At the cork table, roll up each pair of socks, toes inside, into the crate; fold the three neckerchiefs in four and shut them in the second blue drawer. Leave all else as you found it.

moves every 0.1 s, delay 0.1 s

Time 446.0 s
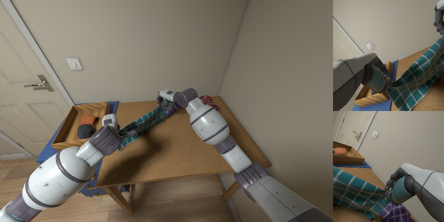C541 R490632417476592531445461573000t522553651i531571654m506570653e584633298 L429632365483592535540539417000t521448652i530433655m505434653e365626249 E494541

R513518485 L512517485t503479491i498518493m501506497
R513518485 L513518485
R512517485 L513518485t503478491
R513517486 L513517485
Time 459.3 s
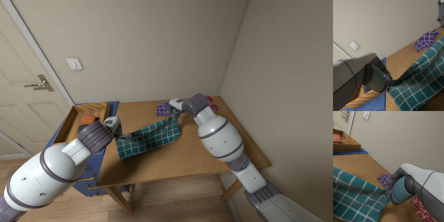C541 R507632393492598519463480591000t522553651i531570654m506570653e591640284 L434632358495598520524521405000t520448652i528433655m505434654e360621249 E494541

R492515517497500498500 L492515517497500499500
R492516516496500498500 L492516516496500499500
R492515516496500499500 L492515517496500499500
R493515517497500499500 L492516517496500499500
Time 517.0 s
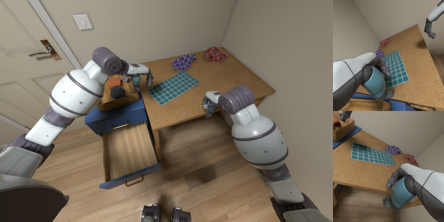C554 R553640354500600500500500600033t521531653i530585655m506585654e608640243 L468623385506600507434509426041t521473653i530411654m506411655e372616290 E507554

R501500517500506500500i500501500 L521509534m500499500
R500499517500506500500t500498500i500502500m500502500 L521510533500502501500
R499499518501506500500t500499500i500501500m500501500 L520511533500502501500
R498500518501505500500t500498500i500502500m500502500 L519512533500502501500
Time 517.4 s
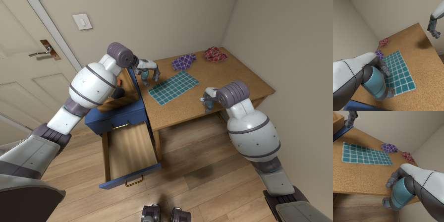C554 R553639360500600499509501600035t521530653i530586655m506586654e604640249 L477626399505600505431507428042t521473653i530411654m506411655e384616301 E507554

R498500519500505500500i500501500 L518514533500501501500t500501500i500499500
R497499520500506500500t500498500i500502500m500502500 L517515532500502501500
R496500520500506500500t500499500i500501500m500501500 L517515532499502501500
R495500520501506500500t500498500i500502500m500502500 L516515531
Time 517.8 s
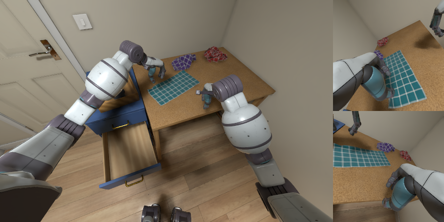C554 R552639368500600499517501599039t521528653i530588655m505588655e599640256 L485632412504600503429505429043t521473653i530410654m506410655e395615310 E507554

R495500521501506500500t500499500i500501500m500501500 L516516531500501501500t501501500m500499500
R494500521501507500500t500498500i500502500m500502500 L515517530500502501500
R493501521500508499500 L514517530500503501500
R492503523500509499500 L513519530500503501500
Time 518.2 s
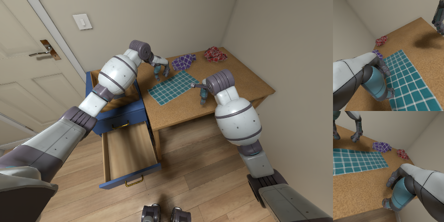C554 R550639377499600500526500597042t521527653i530589655m505590655e593640263 L492638425502600501427502431044t521474653i530410654m506410655e407613318 E507554

R491505524500510500500 L513521530500503501500
R491508526501511500500 L513524529500503500500
R490510527501511500500 L512526528501503500500
R490512528501511500500 L510528527501504501500
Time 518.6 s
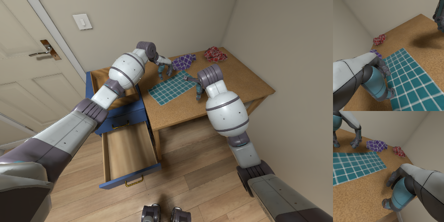C554 R547641386500600500539501592044t521526653i530590655m505591655e585640271 L497646437501600500424501435044t522474653i530410654m506409655e419609325 E507554

R490512527500510500500e480495520 L509527526501504501500
R492510523500508499500e486494517 L508523522500503501500
R494507517501506499500e496492514 L506517515
R497504508e502494507 L503508508
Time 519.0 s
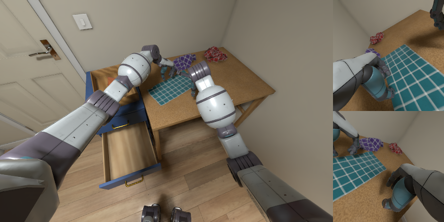C554 R543646397500600499551501586044t521526653i530590655m505591655e576638279 L502657447500600499421500439045t522474653i530410654m506409655e432603331 E507554

R500500502501501500500
R500500499
hold
hold
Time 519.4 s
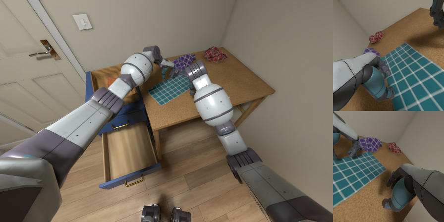C554 R542647400500600500554500584044t521526653i530590655m505591655e577636282 L502659449500600500421500439045t522474653i530410654m506409655e435602333 E507554

L500503500
L500505500
L500508499
L501510499
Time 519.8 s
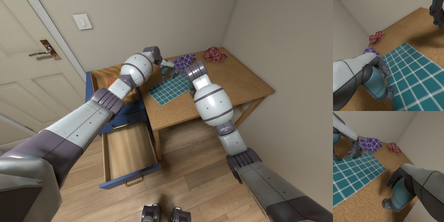C554 R542647399500600500554500584044t521526653i530590655m505591655e577636281 L502660449500600500421500439045t522474653i530410654m506409655e435602332 E507554

L500511499
L500511499
L500509500
L500506500
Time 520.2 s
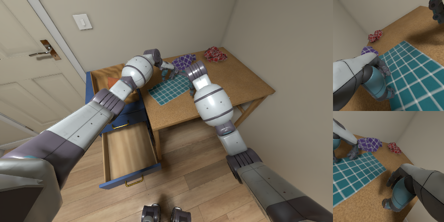C554 R542647399500600500554500584044t521526653i530590655m505591655e577636281 L502665449500600500421500439045t522474653i530410654m506409655e436603332 E507554

L500502500
hold
hold
hold
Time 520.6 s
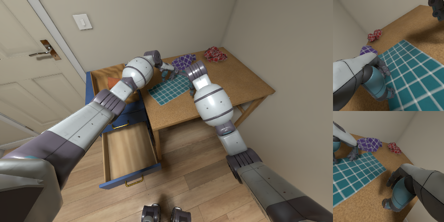C554 R542647399500600500554500584044t521526653i530590655m505591655e577636281 L503666449500600500421500439045t522474653i530410654m506409655e437603332 E507554

hold
L500501500
L500503500
L500504500
L500504500
L500505500
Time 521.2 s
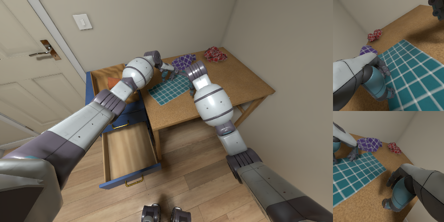C554 R542647399500600500554500584044t521526653i530590655m505591655e577636281 L503667449500600500421500439044t522474653i530410654m506409655e437603332 E507554

hold
Li500499501
L500504500500501501500i500498501
hold
hold
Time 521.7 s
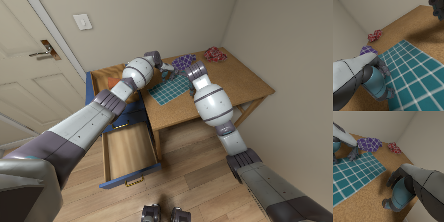C554 R542647400500600500554500584044t521526653i530590655m505591655e577637282 L503667449501600501421501439044t522475653i530411655m506410655e437604332 E507554

hold
Li500497500
Lt500499500i501500500m500502500
Lt500498500i500501500m500501500
Lt500492499i500505499m500503499
Lt501486498i500509499m500504499
Lt501482496i500512497m500506498
